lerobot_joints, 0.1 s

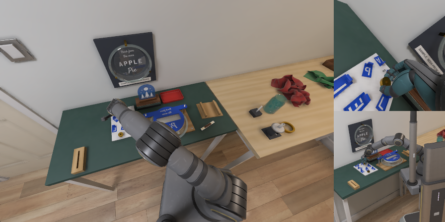R joints -75 48 -24 76 -8 28 42, 400 483 852, 0 0 -100, 89 45 0, 20, tips 13 22 104, 20 54 105, 5 55 105. Torso joints 496. Base. Camera 12 170 1459, 59 8 -80, 13 -99 0
{"j1.pos": -74.9, "j2.pos": 48.2, "j3.pos": -23.9, "j4.pos": 76.1, "j5.pos": -7.6, "j6.pos": 27.8, "j7.pos": 42.4, "grip.pos": 25, "thumb_x.pos": 12.9, "thumb_y.pos": 21.8, "thumb_z.pos": 104.3, "index_x.pos": 19.5, "index_y.pos": 54.3, "index_z.pos": 105.4, "middle_x.pos": 4.9, "middle_y.pos": 54.9, "middle_z.pos": 104.7, "t1.pos": 496.1, "forward.pos": 0.0, "left.pos": 0.0, "turn_left.pos": 0.0}

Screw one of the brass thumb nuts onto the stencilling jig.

{"j1.pos": -61.9, "j2.pos": 38.9, "j3.pos": -9.6, "j4.pos": 82.8, "j5.pos": -6.6, "j6.pos": 23.1, "j7.pos": 19.6, "grip.pos": 7, "thumb_x.pos": 13.9, "thumb_y.pos": 33.6, "thumb_z.pos": 101.4, "index_x.pos": 18.6, "index_y.pos": 47.8, "index_z.pos": 103.6, "middle_x.pos": 4.8, "middle_y.pos": 48.9, "middle_z.pos": 102.6, "t1.pos": 496.2, "forward.pos": 0.0, "left.pos": 0.0, "turn_left.pos": 0.0}
